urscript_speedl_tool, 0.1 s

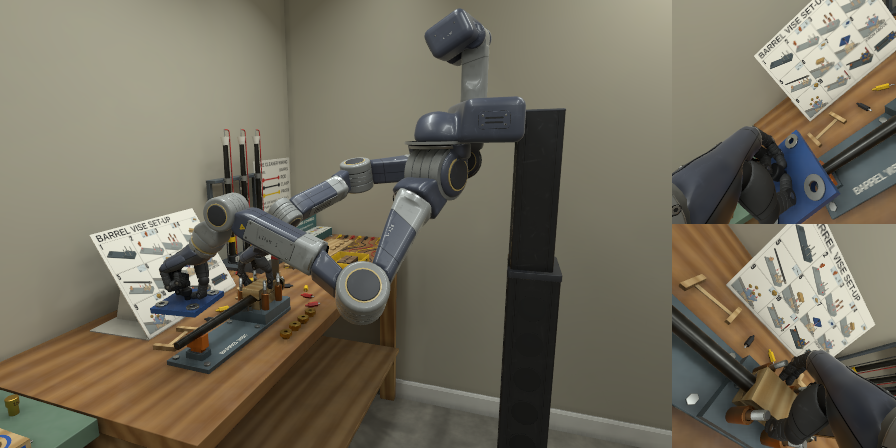R -224 399 1168, 8 97 23, -93 -1 37, 54, tips 15 10 125, 22 79 126, 7 79 126, -10 43 56, -22 42 51. L -322 340 893, -6 100 2, 92 6 -38, 3, tips 17 -33 107, 19 -55 109, 6 -45 63, -10 -43 56, -22 -42 51. Base. Camera 501, 0 20 98, 100 2 0

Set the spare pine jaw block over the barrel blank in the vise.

speedl(in_tool([-0.042, -0.013, -0.141, 0.00, 0.00, 0.00]), a=5) # right
rq_move(68) # right
set_thumb([0.000, 0.019, 0.000]) # right
set_index([0.000, 0.000, 0.000]) # right
set_middle([0.000, 0.000, 0.000]) # right
set_ring([0.000, 0.010, 0.000]) # right
set_little([0.000, 0.000, 0.000]) # right
speedl(in_tool([0.000, 0.000, 0.000, 0.00, 0.00, 0.00]), a=5) # left
rq_move(255) # left
set_thumb([0.000, 0.000, 0.000]) # left
set_index([0.000, 0.000, 0.000]) # left
set_middle([0.000, 0.000, 0.000]) # left
set_ring([0.000, 0.000, 0.000]) # left
set_little([0.000, 0.000, 0.000]) # left
set_base([0.000, 0.000, 0.00])
